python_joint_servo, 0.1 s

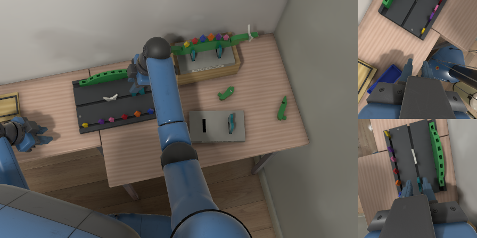R joints -14 35 65 23 -99 -86, 599 4 108, -9 38 -92, 97 24 0, 28. L joints 25 -6 121 26 -108 -69, 411 268 109, 24 -34 -91, -81 -59 0, 26. Torso joints 712. Base. Camera 79 -159 1336, 32 1 -95, 5 -100 1
right.servo_j([-0.245, 0.607, 1.126, 0.406, -1.719, -1.501])
right.gripper.move(0.028)
left.servo_j([0.435, -0.097, 2.105, 0.449, -1.890, -1.211])
left.gripper.move(0.026)
torso.move(0.712)
base.move(0.000, 0.000, 0.000)

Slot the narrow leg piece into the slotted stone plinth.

right.servo_j([-0.247, 0.611, 1.105, 0.405, -1.708, -1.523])
